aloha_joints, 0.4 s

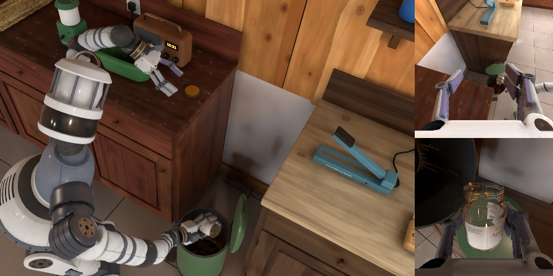R joints 61 2 67 40 -51 42 31, 510 -3 457, 86 32 -41, 24 45 86, 70. L joints 154 77 95 122 -76 -76 -156, 411 246 1074, 68 -36 -64, -46 -89 0, 84. Torso joints 377. Camera 207 -746 1989, 21 61 -77, 97 -25 6
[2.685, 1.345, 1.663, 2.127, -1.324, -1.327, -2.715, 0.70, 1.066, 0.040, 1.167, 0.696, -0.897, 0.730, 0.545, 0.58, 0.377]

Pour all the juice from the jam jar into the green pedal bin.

[2.685, 1.345, 1.663, 2.128, -1.324, -1.327, -2.715, 0.70, 1.071, 0.163, 1.351, 0.928, -0.878, 0.674, 0.929, 0.50, 0.377]
